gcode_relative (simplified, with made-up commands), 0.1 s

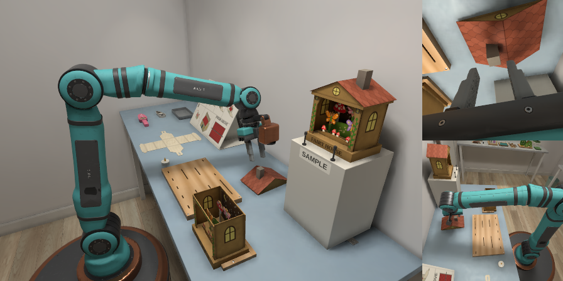R 647 -244 99, -1 -34 -94, 100 -2 0, 42. Camera 65 -889 587, 46 78 -44, 85 -52 -3

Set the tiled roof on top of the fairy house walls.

G91 G1 X0.3 Y-3.7 Z-8.4
